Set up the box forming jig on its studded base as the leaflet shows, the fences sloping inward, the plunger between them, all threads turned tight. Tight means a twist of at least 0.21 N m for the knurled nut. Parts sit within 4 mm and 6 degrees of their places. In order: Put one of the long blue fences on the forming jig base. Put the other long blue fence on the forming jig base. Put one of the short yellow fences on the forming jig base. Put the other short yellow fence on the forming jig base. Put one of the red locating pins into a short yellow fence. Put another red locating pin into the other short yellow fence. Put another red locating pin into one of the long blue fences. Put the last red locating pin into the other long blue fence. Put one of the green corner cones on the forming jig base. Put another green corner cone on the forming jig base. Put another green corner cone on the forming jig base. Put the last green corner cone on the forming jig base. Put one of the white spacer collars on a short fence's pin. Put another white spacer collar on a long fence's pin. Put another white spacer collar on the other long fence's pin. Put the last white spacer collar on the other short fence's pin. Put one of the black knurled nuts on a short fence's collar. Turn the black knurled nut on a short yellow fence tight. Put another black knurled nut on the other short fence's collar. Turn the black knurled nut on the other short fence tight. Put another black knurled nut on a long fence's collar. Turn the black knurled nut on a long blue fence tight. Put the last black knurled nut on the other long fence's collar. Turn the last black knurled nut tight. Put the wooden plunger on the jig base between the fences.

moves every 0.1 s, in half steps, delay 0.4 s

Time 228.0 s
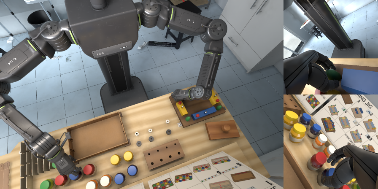C564 R425693255501600500559500419034t512516604i520562605m505563605r491534556l482533550e360621321 L558711348500600500590500457022t511480605i520446605m505445605r491464547l482465543e587627396

L498478501r500500504
L490460494500496500500
L472446478500492500500
L448446458500488500500r500500501
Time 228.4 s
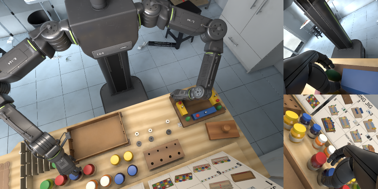C564 R425693255501600500559500419034t512516604i520562605m505563605r491534556l482533550e360621321 L558711348500600500590500457035t512485605i520438605m505437605r491466551l482467546e587627396

L426458437500484500500
L410476424501482502500e482502430
L402490418501482502500
L400498417498482501500
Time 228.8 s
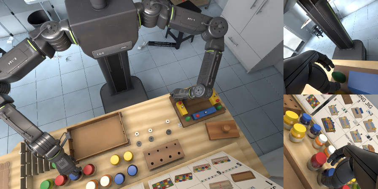C564 R425693255501600500559500419034t512516604i520562605m505563605r491534556l482533550e360621321 L556705347500600500591500459035t512485605i520438605m505437605r491466555l482468550e588625397

L400502417498484501500
L400504419498484501500e452516411
L398504417498484501500e446514413
L400502417498484501500e440512414
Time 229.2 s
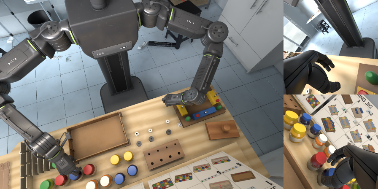C564 R425693255501600500559500419034t512516604i520562605m505563605r491534556l482533550e360621321 L541700334500600501595500468035t512485605i520438605m505437605r491466555l482468550e585625386

L400504417498484501500e433516416
L400504417496482501500e428516422
L403508420496482501500e423518427
L411512426496482499500
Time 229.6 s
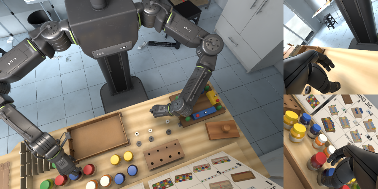C564 R425693255501600500559500419034t512516604i520562605m505563605r491534556l482533550e360621321 L523700319500600501598500478035t512485605i520438605m505437605r491466555l482468550e577628371

L429520440498486499500
L450524457498490501500
L474518478
L490508492
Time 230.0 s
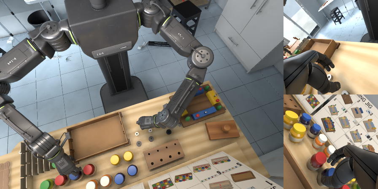C564 R425693255501600500559500419034t512516604i520562605m505563605r491534556l482533550e360621321 L505701304500600501599500488035t512485605i520438605m505437605r491466555l482468550e564630356

hold
hold
hold
hold
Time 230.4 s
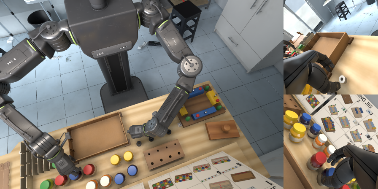C564 R425693255501600500559500419034t512516604i520562605m505563605r491534556l482533550e360621321 L495705295500600501600500495035t512485605i520438605m505437605r491466555l482468550e554634349

hold
hold
L503498503
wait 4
Lt501503501i499494502m500506498
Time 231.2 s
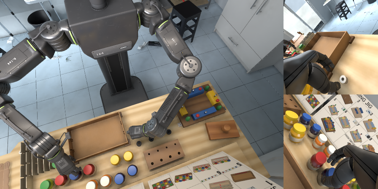C564 R425693255501600500559500419034t512516604i520562605m505563605r491534556l482533550e360621321 L495705295500600500600500495035t512485605i520438605m505437605r491466555l482468550e554634349

Lt500512501i496485502m499517487
Lt500520500i495479500m499525470
Lt500521498i495481497m500518468
Lt501515498i496489497m501509476
Lt500507498m501501488
Lt500503499m500501493
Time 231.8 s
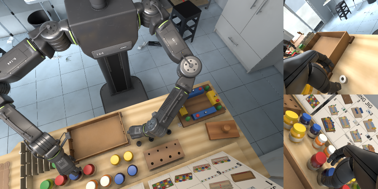C564 R425693255501600500559500419034t512516604i520562605m505563605r491534556l482533550e360621321 L495705295500600500600500495039t513489605i519430607m505445601r491466555l482468550e554634349

Lm500500496
hold
L501500504t500493501i500502501
L501502504t500487501i500508501
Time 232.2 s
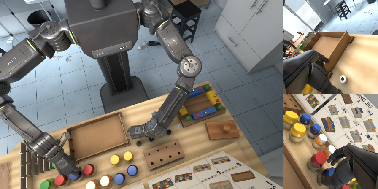C564 R425693255501600500559500419034t512516604i520562605m505563605r491534556l482533550e360621321 L495705295500600500600500495059t513509603i513412604m505464567r491466555l482468550e554634349

L501506504t500484501i500511501
L501508502t500487500i500512500
L501510502t500487500i500512500
L501510502t500493500i500512500
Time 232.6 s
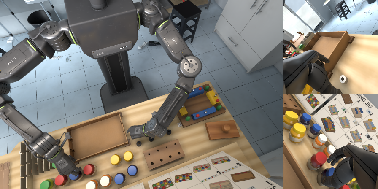C564 R425693255501600500559500419034t512516604i520562605m505563605r491534556l482533550e360621321 L495705295500600500600500495056t513506604i513413605m505464563r491466555l482468550e554634349

L501510502t500493500i500511500
L501508502t500497500i500505500
L499506504i500504500
L499506504t500501500i500501500
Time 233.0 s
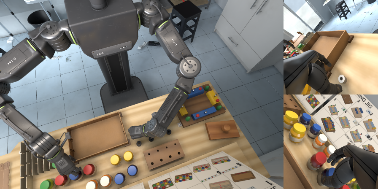C564 R425693255501600500559500419034t512516604i520562605m505563605r491534556l482533550e360621321 L495707295500600500600500495030t513489604i513429605m505464563r491466555l482468550e554635350

L501508504t500495499i500507499m500500499r500500499
L501526502t500499500i499501500r500501500
L501542502t500493499i500506499r500500499
L501546502t500500501i500498500r500500501e479524497
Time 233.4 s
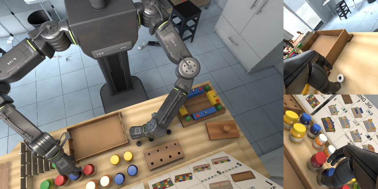C564 R425693255501600500559500419034t512516604i520562605m505563605r491534556l482533550e360621321 L495709295500600500600500495022t513485604i513437605m505464563r491466555l482468550e553636350

L501538504
L501520502
L501508504t500501500
hold
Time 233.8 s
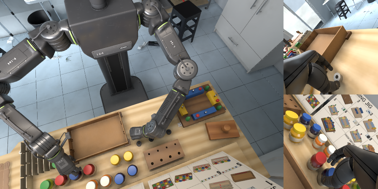C564 R425693255501600500559500419034t512516604i520562605m505563605r491534556l482533550e360621321 L495714295500600500600500495016t513481604i513442605m505464562r491466555l482468550e551639350

hold
hold
Lt500496500i499501501
Lt500494500i499503501
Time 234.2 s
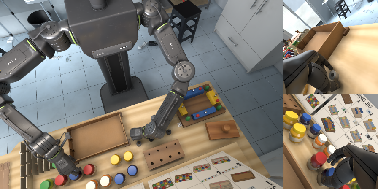C564 R425693255501600500559499419034t512516604i520562605m505563605r491534556l482533550e360621321 L495718295500600500600500495019t513483605i513439605m505464562r491466556l482468550e549642349

Lt500494500i500505500
Lt500495500i500507500
Lt500495500i500507500
Lt500496500i500506500
Lt500499499
L501500502t500495498i501507498r500500499
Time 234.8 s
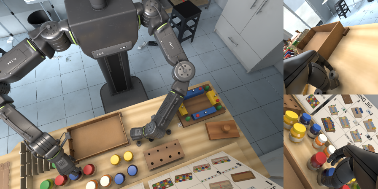C564 R425693255501600500559499419034t512516604i520562605m505563605r491534556l482533550e360621321 L495718295500600500600500495013t513478605i512441606m505464562r491466556l482468550e549642350

Lt501489497i502511496m500500498r500500497l500499498
Lt501486496i502514495m500500497l501500498
Ll501500498
L501496502i502512496m500500497r500500498l501500498
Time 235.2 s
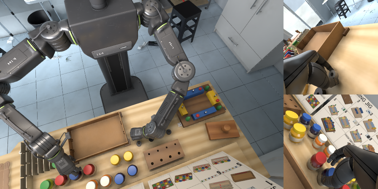C564 R425693255501600500559499419034t512516604i520562605m505563605r491534556l482533550e360621321 L495718295500600500600500495008t513475605i512446606m505464562r491466556l482468550e549642350

L502492501r500500498
L503482503m500500497r500500498l500500498
L508472506
L527462518498498501500m500500497r500500498l500500498
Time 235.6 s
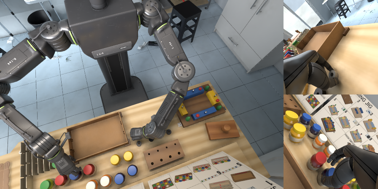C564 R425693255501600500559500419034t512516604i520562605m505563605r491534556l482533550e360621321 L495718295500600500600500495006t513475604i513448605m505464559r492466553l483467548e549642349

L553458530500494500500
L578458544500490500500e578464546
L594460552500488500500m500499498r500499498l500499499e586462562
L602464558500488500500e585464573
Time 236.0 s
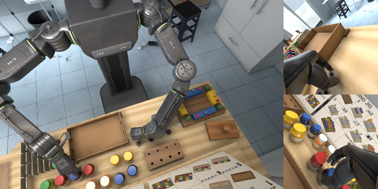C564 R425693255501600500559500419034t512516604i520562605m505563605r491534556l482533550e360621321 L495716295500600500600500495006t513475604i513447605m505463556r492466551l482467545e551640350

L606466559500490500500e575472575
L606468559502490499500e569472581
L606468559502490501500e561474583
L607470561502490501500e556472587
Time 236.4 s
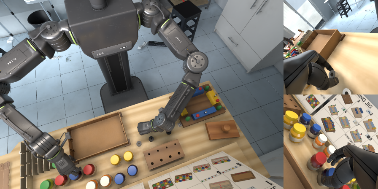C564 R425693255501600500559499419034t512516604i520562605m505563605r491534556l482533550e360621321 L507709302500600499600500500007t513475604i513447605m505463554r492466549l482467544e564634357

L607470561502490499500
L606470559502488499500
L606470559502488499500
L604474558500488500500
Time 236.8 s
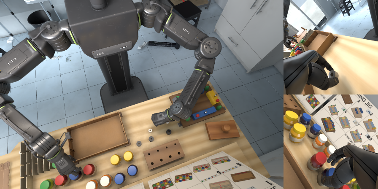C564 R425693255501600500559499419034t512516604i520562605m505563605r491534556l482533550e360621321 L526703312500600499600500507007t513475604i513447605m505462553r492466548l482466543e577628372

L599480555500488500500
L582492547500490500500
L563504535502494499500e506492531
L537508521
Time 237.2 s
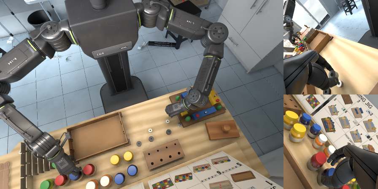C564 R425693255501600500559499419034t512516604i520562605m505563605r491534556l482533550e360621321 L545697322500600499599500514007t513475604i513447605m505462553r492466548l482466543e586624388

hold
L503500503
hold
hold
